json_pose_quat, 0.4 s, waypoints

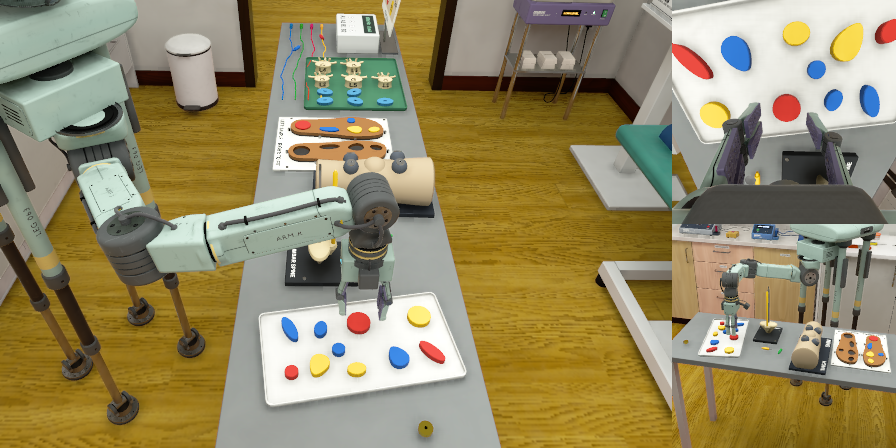R 822 70 62, 0 0 -100, -80 -59 0, 58. Base. Camera 1093 -448 798, -40 62 -68, 83 56 3
{"arm": {"position": [0.822, 0.070, 0.062], "rotation": [0.001, -0.893, 0.450, -0.001], "gripper": 0.058}, "base": [0.000, 0.000, 0.000]}

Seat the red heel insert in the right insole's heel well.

{"arm": {"position": [0.819, 0.067, 0.028], "rotation": [0.000, -0.893, 0.450, 0.001]}}
